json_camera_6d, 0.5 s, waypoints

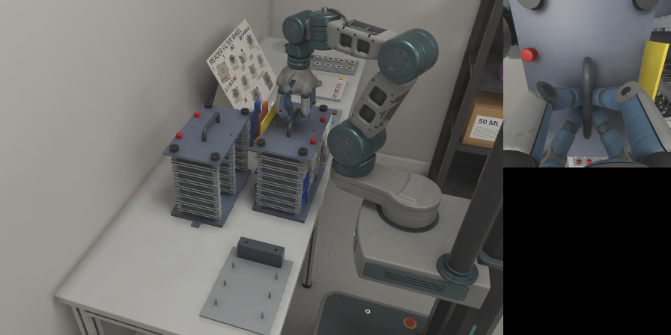R 121 -140 1301, 0 79 61, -43 -56 71, 11, tips 0 -15 156, 16 0 157, 0 15 157, -14 0 157. Base. Camera 951, 1 -79 -62
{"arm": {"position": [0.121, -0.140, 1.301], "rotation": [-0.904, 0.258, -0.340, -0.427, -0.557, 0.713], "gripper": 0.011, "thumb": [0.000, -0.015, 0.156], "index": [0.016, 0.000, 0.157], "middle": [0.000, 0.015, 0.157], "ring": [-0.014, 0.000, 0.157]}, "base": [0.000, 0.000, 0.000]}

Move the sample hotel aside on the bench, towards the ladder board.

{"arm": {"position": [0.118, -0.161, 1.284], "rotation": [-0.904, 0.258, -0.340, -0.427, -0.558, 0.712], "gripper": 0.000, "thumb": [0.000, 0.010, 0.140], "index": [-0.022, 0.000, 0.127], "middle": [0.000, -0.020, 0.129], "ring": [0.026, 0.000, 0.127]}, "base": [0.000, 0.000, 0.000]}
